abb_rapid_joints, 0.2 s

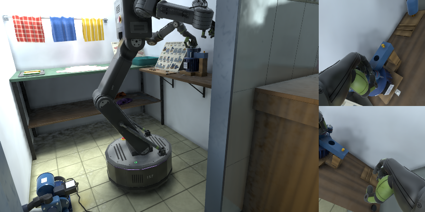R joints 63 50 -54 123 52 -89 52, 473 -184 1036, 0 0 -100, 99 14 0, 23, tips 17 21 106, 17 73 107, 6 44 74, -10 40 66, -21 39 60. L joints 54 29 -55 112 37 -88 43, 493 70 966, -1 2 -100, -95 32 1, 2, tips 18 -35 105, 19 -59 106, 6 -44 71, -10 -40 63, -21 -39 57. Torso joints 457. Base. Camera -329 -1296 1027, 35 88 -32, 93 -38 -3
T_ROB_R: MoveAbsJ [62.9,50.4,-53.7,122.8,52.0,-89.4,52.0], vmax, fine, tool0;
T_ROB_R: g_MoveTo 23.0;
T_ROB_R: Set_thumb [16.8,20.5,106.1];
T_ROB_R: Set_index [16.9,73.2,107.3];
T_ROB_R: Set_middle [6.2,43.8,74.3];
T_ROB_R: Set_ring [-9.6,39.9,65.9];
T_ROB_R: Set_little [-20.9,39.2,59.9];
T_ROB_L: MoveAbsJ [53.5,29.0,-55.1,111.7,37.0,-88.3,43.2], vmax, fine, tool0;
T_ROB_L: g_MoveTo 1.6;
T_ROB_L: Set_thumb [18.3,-34.6,105.0];
T_ROB_L: Set_index [18.7,-58.6,106.3];
T_ROB_L: Set_middle [5.9,-43.8,70.7];
T_ROB_L: Set_ring [-10.1,-39.8,62.9];
T_ROB_L: Set_little [-21.0,-39.2,56.6];
Set_torso [457.1];
Set_base [0.0,0.0,0.0];

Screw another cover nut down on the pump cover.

T_ROB_R: MoveAbsJ [63.0,50.4,-53.6,122.7,52.2,-89.5,51.9], vmax, fine, tool0;
T_ROB_R: g_MoveTo 23.6;
T_ROB_R: Set_thumb [16.8,20.5,106.2];
T_ROB_R: Set_index [16.6,74.0,107.6];
T_ROB_R: Set_middle [6.2,43.9,74.4];
T_ROB_R: Set_ring [-9.7,39.9,65.6];
T_ROB_R: Set_little [-20.6,39.2,59.9];
T_ROB_L: MoveAbsJ [56.3,34.2,-55.3,105.9,58.2,-73.8,12.1], vmax, fine, tool0;
T_ROB_L: g_MoveTo 0.0;
T_ROB_L: Set_thumb [18.3,-40.0,103.1];
T_ROB_L: Set_index [19.5,-52.3,104.6];
T_ROB_L: Set_middle [5.9,-43.8,68.3];
T_ROB_L: Set_ring [-10.1,-39.9,60.5];
T_ROB_L: Set_little [-20.0,-39.3,54.6];
Set_torso [456.0];
Set_base [0.0,0.1,0.0];
